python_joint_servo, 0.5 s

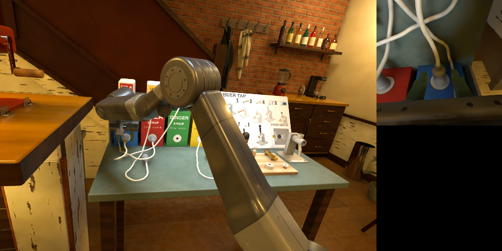R joints -31 51 54 -22 54 48, 754 266 55, 49 -7 -87, 13 99 0, 44. Torso joints 323. Base. Camera -80 311 411, 88 -35 -32, -33 -94 11
arm.servo_j([-0.540, 0.886, 0.935, -0.392, 0.939, 0.839])
arm.gripper.move(0.044)
torso.move(0.323)
base.move(0.000, 0.000, 0.000)

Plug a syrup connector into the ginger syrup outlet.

arm.servo_j([-0.567, 0.775, 1.016, -0.395, 0.977, 0.855])
